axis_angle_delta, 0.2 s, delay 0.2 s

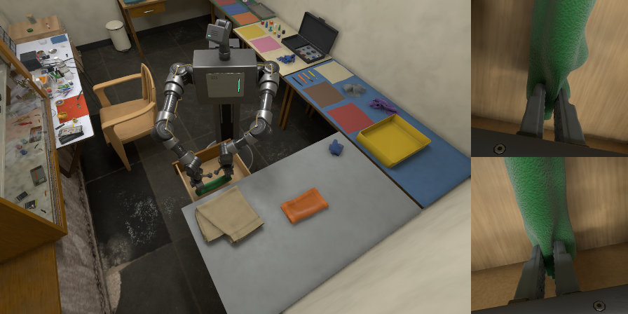R 546 -196 703, 0 0 -100, 89 45 0, 11. L 456 -14 703, 0 0 -100, -89 -45 0, 11. Base. Camera 1220 -4 2038, -56 3 -83, 5 100 1

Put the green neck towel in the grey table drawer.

right position: -0.1 0.0 -1.1; rotation: -0.14 -0.06 0.99 0.4; gripper: 0.7
left position: -0.1 0.0 -1.1; rotation: 0.01 0.10 1.00 0.3; gripper: 0.6
base: 0.0 0.0 0.0
